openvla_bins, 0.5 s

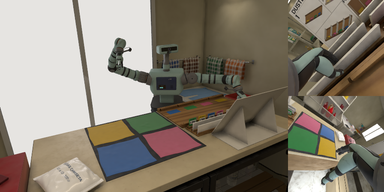R -180 -217 1486, 5 95 31, -15 31 -94, 81, tips 13 -10 103, 18 89 104, 3 90 105. L 713 76 1417, 4 95 30, -43 -26 86, 22, tips 12 -22 105, 18 -56 105, 4 -57 106. Base. Camera 589, -5 -95 -31

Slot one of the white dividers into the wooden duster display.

128 128 128 128 128 128 255 128 128 128 128 128 128 128 128 128 128 129 127 128 128 128 20 128 121 128 128 134 128 128 135 127 128 128 128
